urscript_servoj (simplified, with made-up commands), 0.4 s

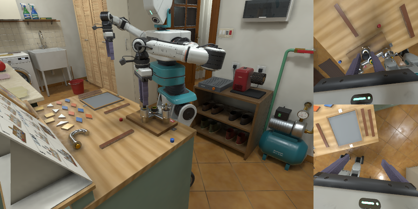R joints 128 50 -102 111 -62 97 -120, 384 -216 260, 0 0 -100, 0 -100 0, 128. L joints 86 84 -75 124 96 -99 38, 340 370 134, 0 0 -100, -4 -100 0, 39. Torso joints 368. Base. Camera 584 1122 481, -35 -84 -42, -92 39 -2
right: servoj([2.2326, 0.8701, -1.7878, 1.9393, -1.0734, 1.6975, -2.0876])
right: rq_move(0)
left: servoj([1.5006, 1.4661, -1.3137, 2.1685, 1.6686, -1.7292, 0.6673])
left: rq_move(176)
set_torso([0.368])
set_base([0.000, 0.000, 0.0000])

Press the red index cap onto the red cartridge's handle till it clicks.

left: servoj([1.5460, 1.4359, -1.2655, 2.1456, 1.7212, -1.8076, 0.6852])
left: rq_move(184)
set_base([0.000, 0.000, -0.0003])
